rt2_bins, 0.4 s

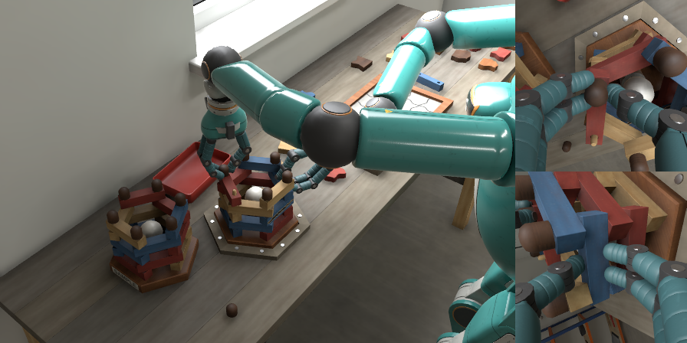R 485 177 100, 56 66 -49, -31 -38 -87, 15, tips 0 -22 146, 12 10 144, -12 10 144. L 589 252 146, 1 2 -100, -63 -77 -2, 9, tips 0 11 144, 12 -14 146, -12 -15 146. Base. Camera 81 1032 924, 37 -67 -65, -88 -48 0

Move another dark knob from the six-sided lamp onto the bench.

0 128 128 128 128 128 128 255 128 128 128 128 128 128 128 128 128 128 129 143 128 128 128 255 128 134 134 128 123 131 128 123 131 128 128 128
